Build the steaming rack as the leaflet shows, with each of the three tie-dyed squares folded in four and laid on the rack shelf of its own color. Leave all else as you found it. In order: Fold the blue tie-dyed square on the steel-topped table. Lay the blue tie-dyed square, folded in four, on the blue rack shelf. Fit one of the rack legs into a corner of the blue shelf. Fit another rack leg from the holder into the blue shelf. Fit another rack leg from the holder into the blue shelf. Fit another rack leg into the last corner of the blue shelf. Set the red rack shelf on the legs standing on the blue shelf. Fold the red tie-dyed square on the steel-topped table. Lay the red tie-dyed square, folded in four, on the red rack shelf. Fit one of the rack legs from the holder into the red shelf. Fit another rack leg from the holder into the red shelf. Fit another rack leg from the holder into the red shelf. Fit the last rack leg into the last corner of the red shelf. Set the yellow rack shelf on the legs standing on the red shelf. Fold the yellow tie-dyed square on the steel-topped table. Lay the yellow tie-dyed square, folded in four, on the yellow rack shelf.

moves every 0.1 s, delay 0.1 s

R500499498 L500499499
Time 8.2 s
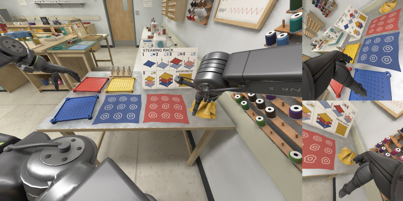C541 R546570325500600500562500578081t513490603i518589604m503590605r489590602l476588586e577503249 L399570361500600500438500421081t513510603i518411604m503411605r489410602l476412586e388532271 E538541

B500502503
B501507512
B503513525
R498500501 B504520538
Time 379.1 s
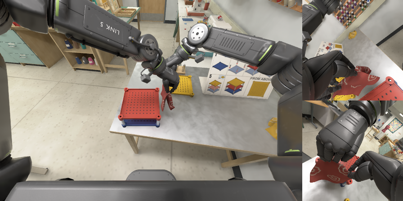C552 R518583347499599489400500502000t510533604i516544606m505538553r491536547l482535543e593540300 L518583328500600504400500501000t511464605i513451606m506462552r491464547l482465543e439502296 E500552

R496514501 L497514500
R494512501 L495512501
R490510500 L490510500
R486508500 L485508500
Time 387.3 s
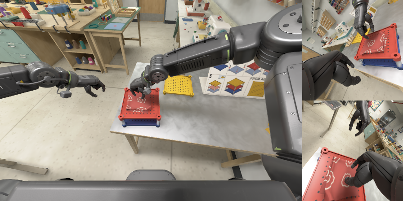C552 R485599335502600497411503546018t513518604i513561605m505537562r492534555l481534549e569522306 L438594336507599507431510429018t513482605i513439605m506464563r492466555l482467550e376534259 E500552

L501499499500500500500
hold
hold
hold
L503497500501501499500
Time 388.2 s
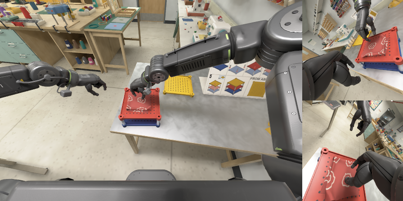C552 R485599335502600497411503546018t513518604i513561605m505537562r492534555l481534549e569521306 L441592338513599509429516431018t513482605i513439605m506464563r492466555l482467550e376534259 E500552

L526471518513503482500e503501509
L524465525517500480500e502505509
L519460532519495479500e502505509
L511457538521490479500e503507511
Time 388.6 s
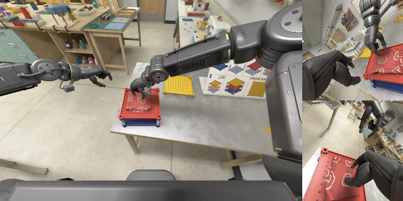C552 R485599335502600497411503546018t513518604i513561605m505537562r492534555l481534549e569521306 L450581345534591523433541438018t513482605i513439605m506464563r492466555l482467550e377534262 E500552

L500459544520483482500
L487465547518476486500e502512511
L475475547513471491500e503512512
L464490544506468496500e502512510
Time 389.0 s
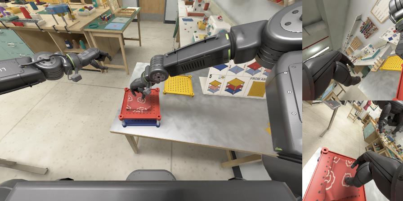C552 R485599335502600497411503546018t513518604i513561605m505537562r492534555l481534549e569521306 L449567361543575550456566439018t513482605i513439605m506464563r492466555l482467550e378536265 E500552

L458505537498467501500e503512511
L458519526490469506500e503514511
L461531514482473509500e503512510
L468539502475480510500e503513510
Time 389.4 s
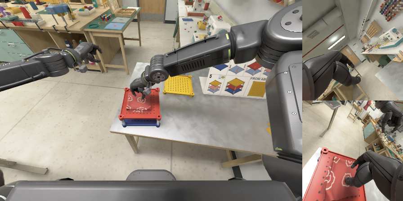C552 R485598335502600497411503546018t513518604i513561605m505537562r492534555l481534549e569521306 L435570374521577560481563425018t513482605i513439605m506464563r492466555l482467550e379539269 E500552

L476543491472486510500e504510510
L484542483471493509500e503509508
L492537478472498507500e503508507
L498530477475502505500e503508507
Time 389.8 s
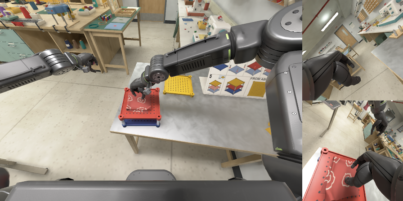C552 R485598335502600497411503546018t513518604i513561605m505537562r492534555l481534549e569521306 L426585371504594534488534407018t513482605i513439605m506464563r492466555l482467550e379543271 E500552

L502523478479503503500e503505506
L503515483484504502500e503504506
L503509488490503501500
hold
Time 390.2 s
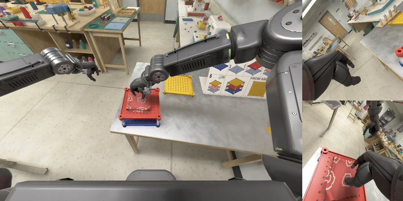C552 R485598335502600497411503546018t513518604i513561605m505537562r492534555l481534549e569521306 L426593364502599511484511402018t513482605i513439605m506464563r492466555l482467550e380545272 E500552

hold
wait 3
Lt500504501i500495501m499500504
Lt500513502i502487502m499495521
Lt500522500i504479500m499474537
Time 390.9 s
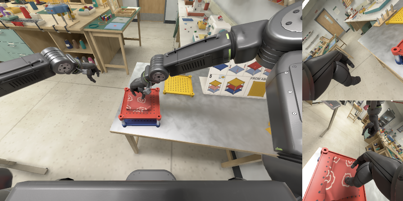C552 R485598335502600497411503546018t513518604i513561605m505537562r492534555l481534549e569521306 L426593363502600508483509402019t513482605i513438606m505464563r492466555l482467550e380545273 E500552

Lt500524498i504478498m501455537
Lt500517497i504486498m504454522
Li502492498m500472506
Li502498499m500485500
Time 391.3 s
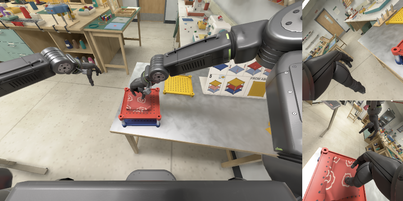C552 R485598335502600497411503546018t513518604i513561605m505537562r492534555l481534549e569521306 L426593363502600509483509402076t513507604i518413605m506425606r492466555l482467550e380545273 E500552

hold
hold
B503495499
B507486497
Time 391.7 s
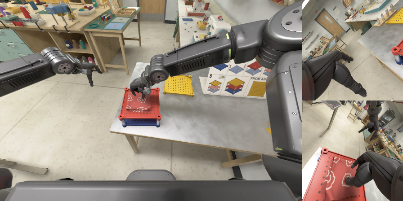C552 R485598335502600497411503546018t513518604i513561605m505537562r492534555l481534549e569521306 L426593363502600509483509402081t513510603i519414605m506411606r492466555l482467550e380545273 E500552

B512475494
B517466492
B521459490
B524452488
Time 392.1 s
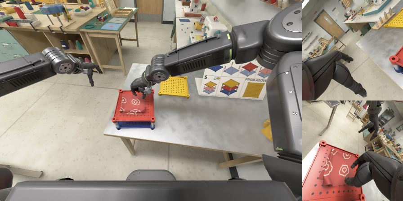C552 R486598336502600497412503546018t513518604i513561605m505537562r492534555l481534549e571521306 L427593363502600509483509402081t513510603i519414605m506410606r492466555l482467550e382545274 E500552

B527447487
L500499498 B529443487
B529440486
B530439485
